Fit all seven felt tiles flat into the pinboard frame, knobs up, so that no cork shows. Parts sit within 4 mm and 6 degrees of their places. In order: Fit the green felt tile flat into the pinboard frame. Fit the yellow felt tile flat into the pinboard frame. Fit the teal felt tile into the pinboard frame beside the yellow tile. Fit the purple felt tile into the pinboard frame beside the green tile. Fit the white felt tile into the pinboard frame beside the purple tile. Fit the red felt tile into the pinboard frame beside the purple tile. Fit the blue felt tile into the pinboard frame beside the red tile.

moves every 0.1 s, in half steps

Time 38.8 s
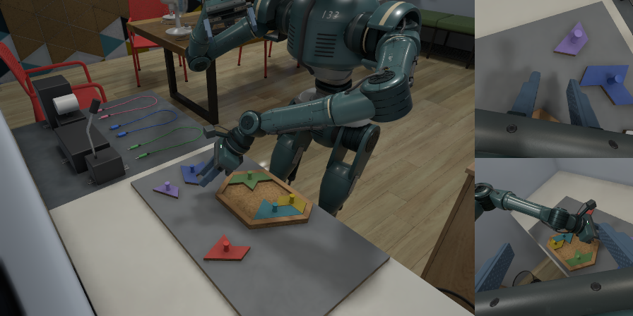C535 R499561483518541411403521490110e465602563 L472642432434575497496500600035e572571407

L409500533500504502500
L433502525500504502500
L457500515
L481500505
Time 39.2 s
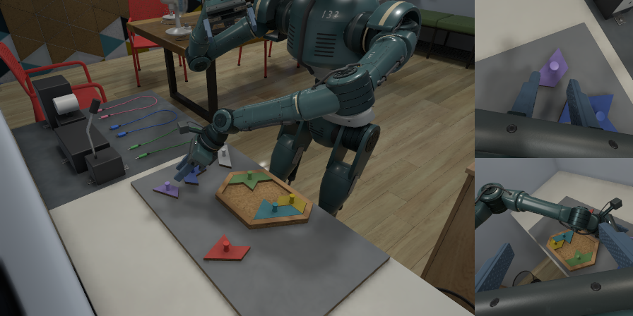C535 R499561483518541411403521490110e465602563 L457642438433574499499500600035e559572415

hold
L500500498
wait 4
L500500498
hold
hold
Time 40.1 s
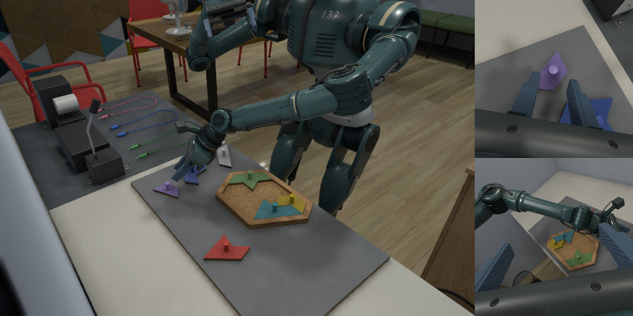C535 R499561483518541411403521490110e465602563 L456642437433574499499500600035e559572415

hold
L488516500
L474532500
L465544500
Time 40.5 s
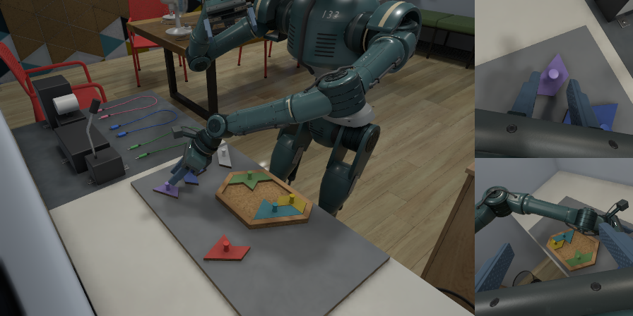C535 R499561483518541411403521490110e465602563 L453647437433574499499500600035e557575417

L464546498
L472536499
L484522499
L492510499
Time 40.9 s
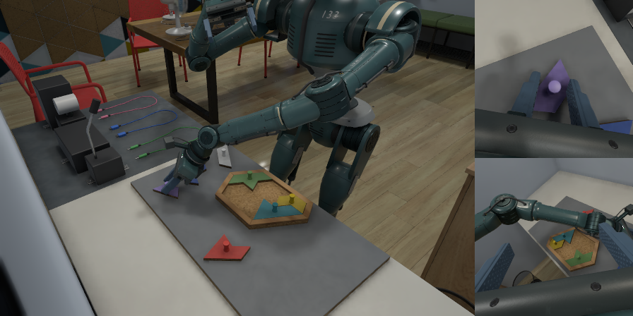C535 R499561483518541411403521490110e465602563 L448654437433574499499500600035e552581424

hold
hold
L500498500500500500465
hold
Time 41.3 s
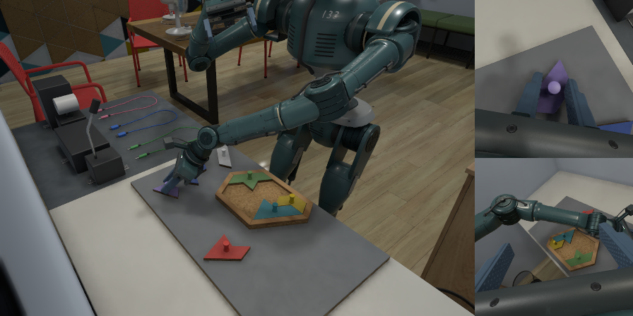C535 R499561483518541411403521490110e465602563 L447654437433574499499500600030e551581424

L500500500
hold
hold
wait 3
L502490500
